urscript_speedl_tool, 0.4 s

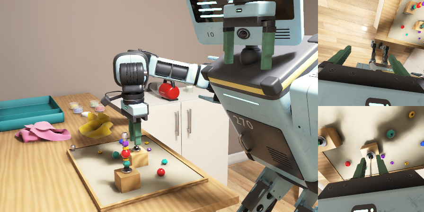R -86 351 948, 0 100 0, -43 0 91, 30. L 189 83 698, 0 100 0, -43 0 90, 110. Base. Camera 445, -1 25 97, 100 3 0

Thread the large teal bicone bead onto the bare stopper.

speedl(in_tool([-0.028, -0.018, -0.172, 0.00, 0.00, 0.00]), a=5) # right
rq_move(177) # right
speedl(in_tool([0.000, 0.000, 0.000, 0.00, 0.00, 0.00]), a=5) # left
rq_move(0) # left
set_base([0.000, 0.000, 0.000])
